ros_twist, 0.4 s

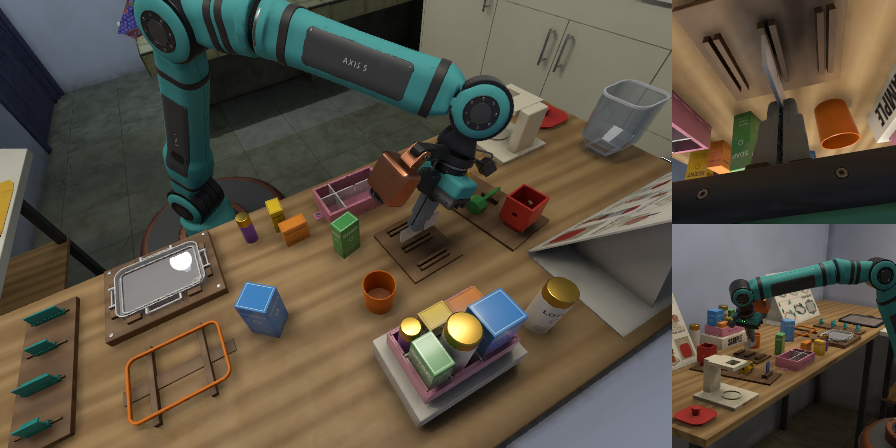R 693 395 880, 2 -44 -90, 100 4 0, 2. Camera 1004 114 1361, -61 24 -76, 46 88 -10

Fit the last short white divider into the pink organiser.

twist: {linear: {x: -0.102, y: -0.019, z: 0.044}, angular: {x: 0.00, y: -0.02, z: 0.75}}
gripper: {position: 0.000}
